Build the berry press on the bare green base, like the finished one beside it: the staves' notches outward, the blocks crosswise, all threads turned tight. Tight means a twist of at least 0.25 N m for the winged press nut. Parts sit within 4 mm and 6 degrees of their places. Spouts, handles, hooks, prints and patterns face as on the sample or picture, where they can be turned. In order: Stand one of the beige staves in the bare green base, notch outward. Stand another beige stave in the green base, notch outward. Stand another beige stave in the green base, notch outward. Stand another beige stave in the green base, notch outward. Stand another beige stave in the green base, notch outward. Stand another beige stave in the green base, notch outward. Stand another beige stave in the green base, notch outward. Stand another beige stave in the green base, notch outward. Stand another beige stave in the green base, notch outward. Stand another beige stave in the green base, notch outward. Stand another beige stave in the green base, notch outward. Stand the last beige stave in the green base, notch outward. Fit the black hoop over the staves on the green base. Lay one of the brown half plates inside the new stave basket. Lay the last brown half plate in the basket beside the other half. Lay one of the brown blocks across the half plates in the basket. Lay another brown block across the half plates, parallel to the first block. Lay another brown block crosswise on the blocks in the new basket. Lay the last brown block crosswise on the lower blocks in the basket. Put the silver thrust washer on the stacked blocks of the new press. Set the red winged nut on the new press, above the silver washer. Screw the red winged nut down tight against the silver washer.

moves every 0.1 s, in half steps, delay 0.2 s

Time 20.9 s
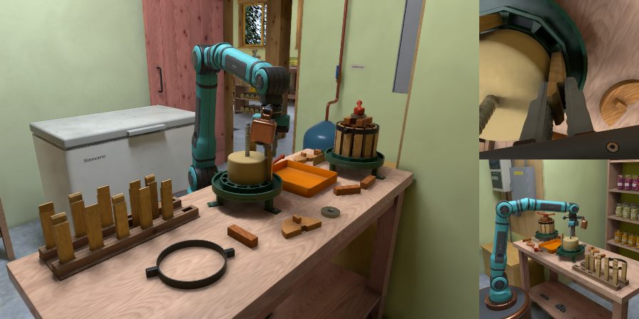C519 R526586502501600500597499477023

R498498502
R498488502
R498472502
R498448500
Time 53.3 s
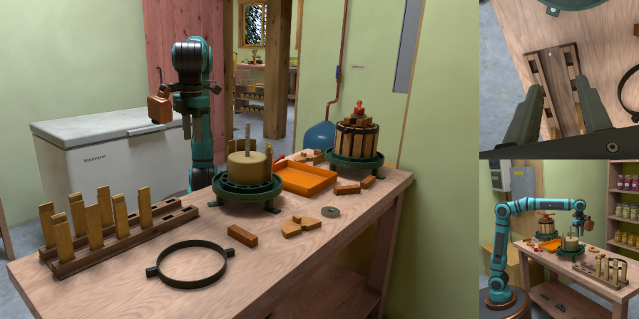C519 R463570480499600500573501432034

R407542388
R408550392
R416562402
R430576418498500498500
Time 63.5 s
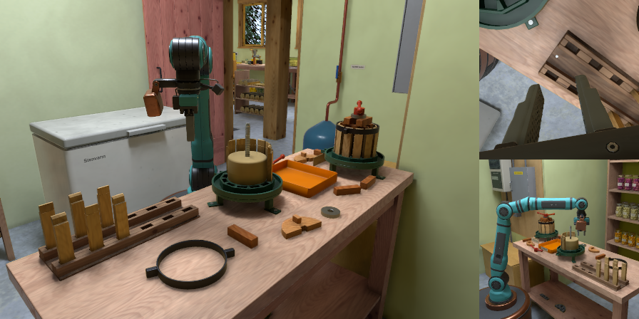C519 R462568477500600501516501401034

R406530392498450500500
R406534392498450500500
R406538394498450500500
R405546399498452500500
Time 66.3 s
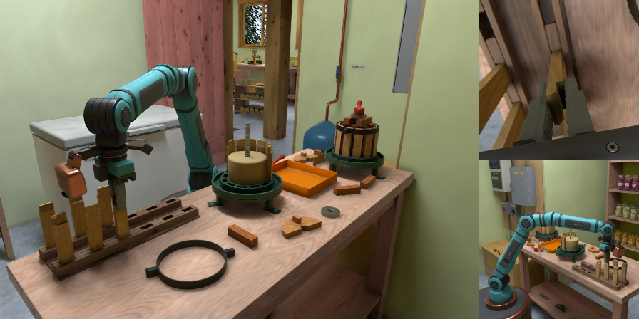C519 R426600437500600500573499432013

R500474502
R503452503
R505430503
R519420512
R543418525
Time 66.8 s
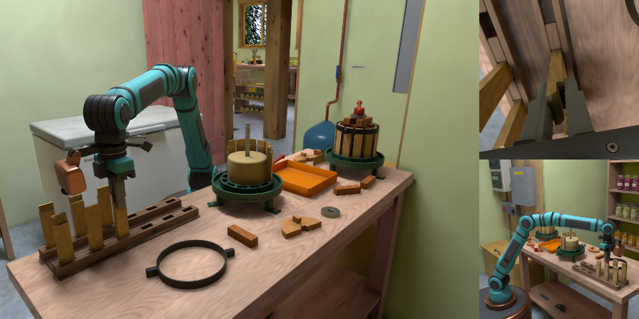C519 R426596437500600500573499432013

R572424539
R598434551
R616448558
R623462562
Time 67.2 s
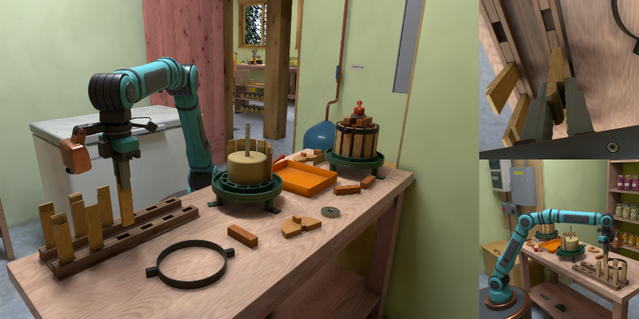C519 R433584441500600499573499432013

R629472563
R629478563
R631484560
R631486560
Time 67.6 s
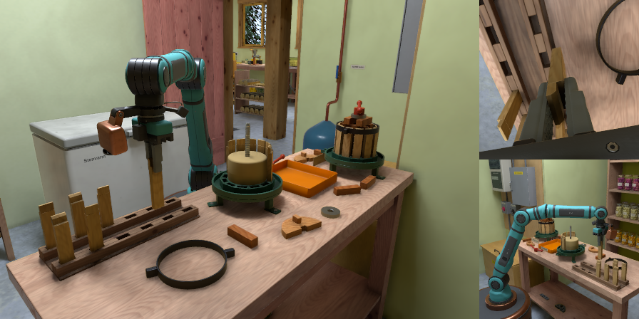C519 R452578450500600499573500432013

R631490560
R631492562
R629492563
R629492563
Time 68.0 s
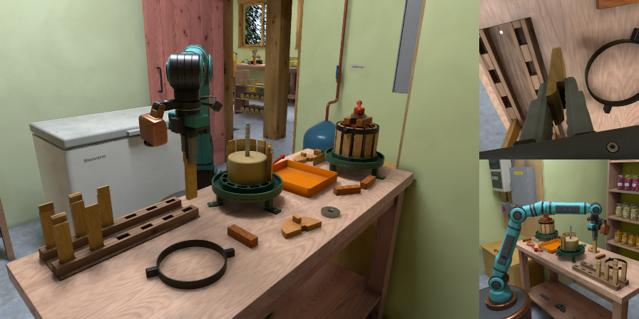C519 R474576460500600499573500432013

R628492565
R626492568
R623492572
R619494580
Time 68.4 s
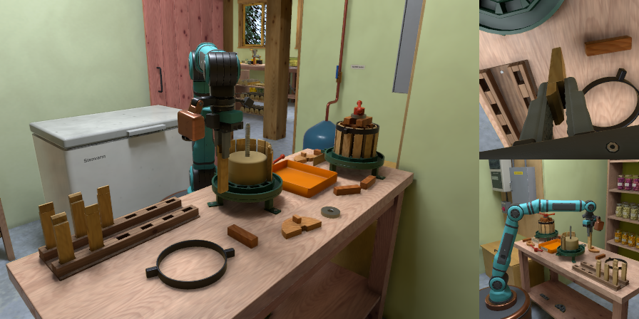C519 R495575470500600499573500432013

R608498586
R591504592
R567510585
R543512570
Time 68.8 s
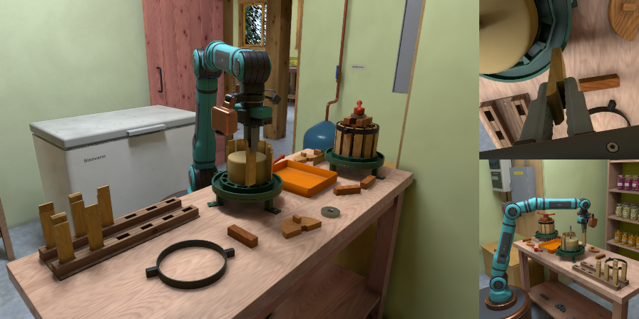C519 R514575482500600499573500432013

R523512546
R510506526
hold
R499498504
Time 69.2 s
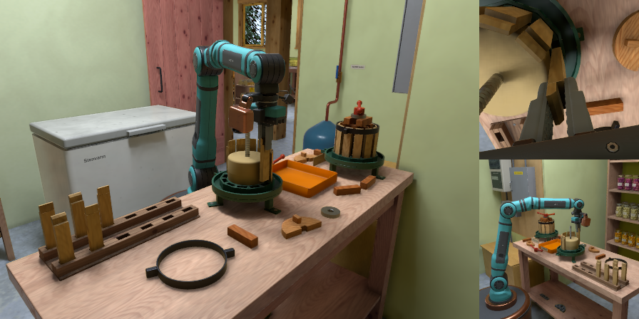C519 R521577493500600499573499432013

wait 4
R497496503
hold
hold
R497506503
R496514501
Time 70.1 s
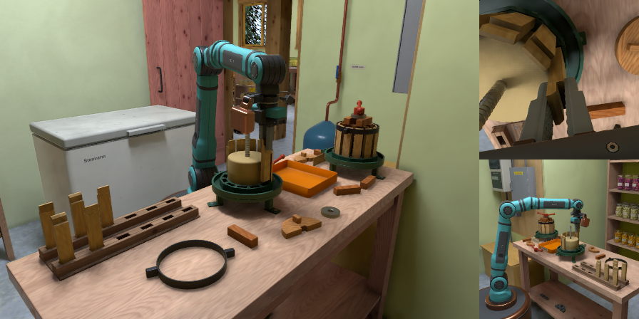C519 R521578493500600500573499432013

R496524501
R496530501
R497532503
R497530503
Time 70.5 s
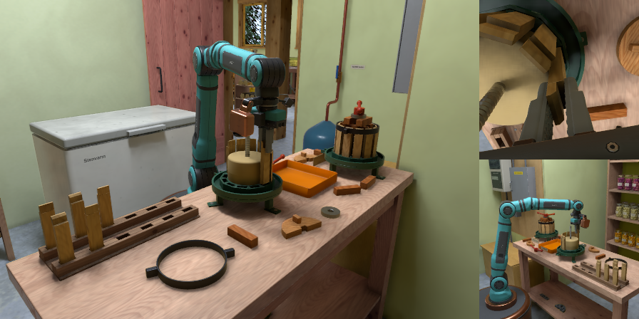C519 R521581493500600500573500432013

R498524502
R498518502
R498510502
hold
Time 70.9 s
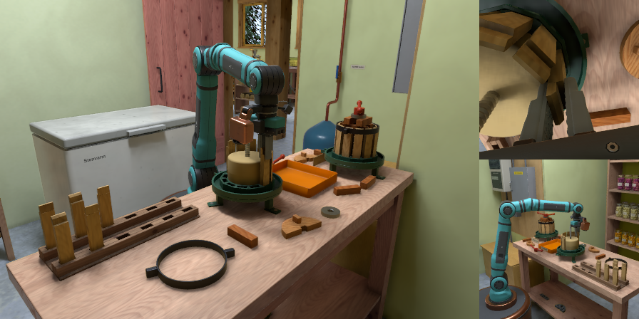C519 R521586493500600499573499432013

hold
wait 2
R498500502500500500521
hold
hold
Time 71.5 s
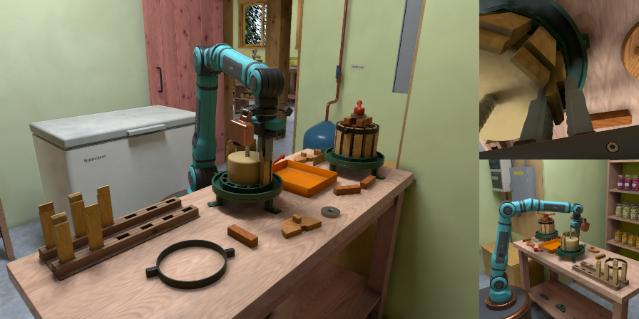C519 R521587493500600499573499432013

hold
R498488502
R498472502
R496448501
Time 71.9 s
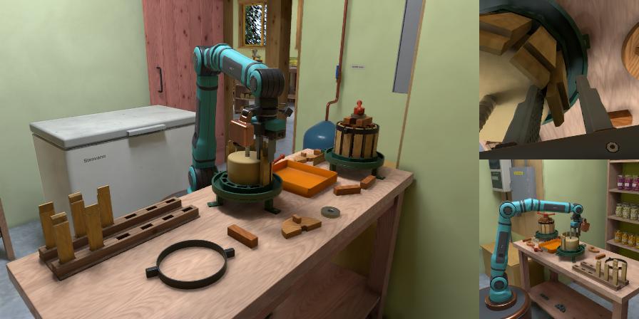C519 R521587493500600499573499432034

R494428499
R476418493
R447420483
R416432472
